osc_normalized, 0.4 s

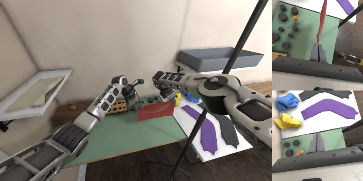R 634 -236 195, 14 -55 -82, -97 -24 0, 2. L 584 -33 195, 13 -52 -84, -97 -24 0, 2. Base. Head 0 34. Camera 128 -1 615, 83 0 -56, 0 -100 0

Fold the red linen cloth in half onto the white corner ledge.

[0.006, 0.012, 0.000, 0.000, 0.000, 0.000, 1.00, 0.000, 0.010, -0.001, -0.011, -0.001, 0.014, 1.00, 0.000, 0.000, 0.291, 0.000, 0.000]
